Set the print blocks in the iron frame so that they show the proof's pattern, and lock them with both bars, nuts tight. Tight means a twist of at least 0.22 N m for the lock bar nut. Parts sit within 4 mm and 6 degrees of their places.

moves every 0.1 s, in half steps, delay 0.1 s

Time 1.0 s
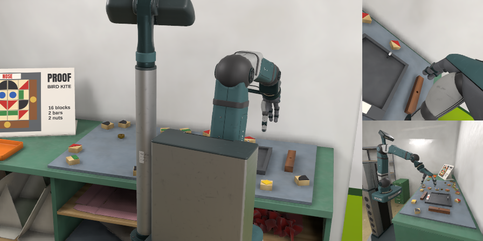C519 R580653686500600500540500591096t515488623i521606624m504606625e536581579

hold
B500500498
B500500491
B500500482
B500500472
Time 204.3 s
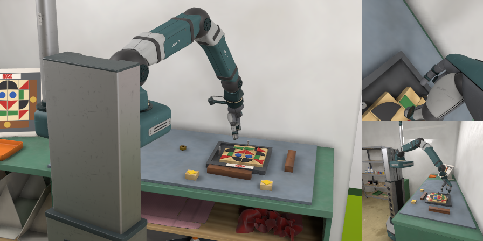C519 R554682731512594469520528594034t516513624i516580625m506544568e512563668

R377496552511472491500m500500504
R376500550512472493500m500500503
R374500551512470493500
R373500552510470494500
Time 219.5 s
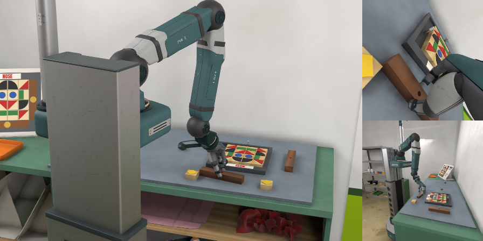C519 R539694671531594487538500593013t516527624i515567625m507544564e522556656

hold
R503468505
R507436515500498500500t500513496i502486496m500501500
R519416538502496499500t500515496i502485496
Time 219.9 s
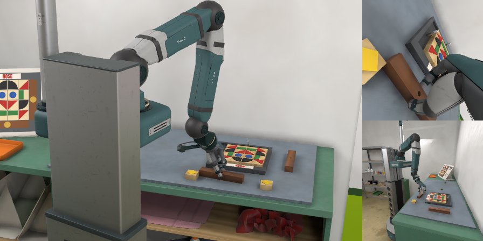C519 R539693671534593487534501594013t516527624i516567625m507544563e522554656

R531420566500494500500t500516496i502484496
R546448594500492500500
R553478613500492500500
R556496623501492502500
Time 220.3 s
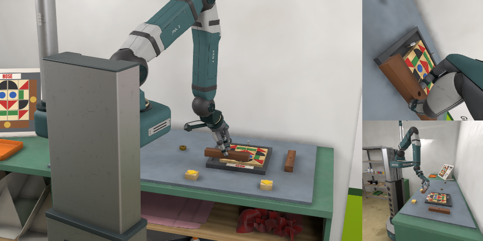C519 R545678683535593489530500595013t515528624i516567626m507545563e514540653

R557498624501492502500
R556498623501494502500
R554498622501494502500
R552500620
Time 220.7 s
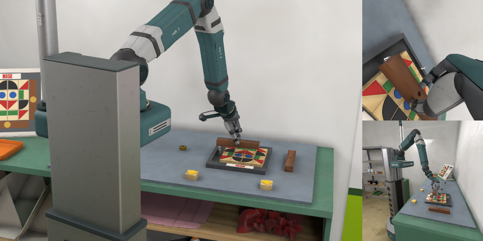C519 R557677708534593490525501597013t515528624i516567626m507545563e513545658

R550502612502496499500
R537512587502496499500
R524520558
R511518529
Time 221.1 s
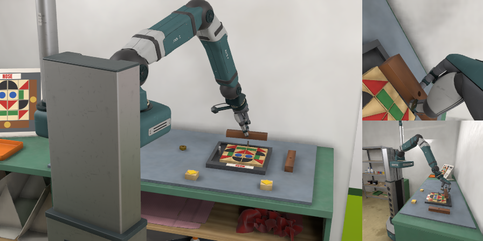C519 R568678731534594491522501598013t515528624i516567626m507545563e514557664

hold
hold
hold
hold
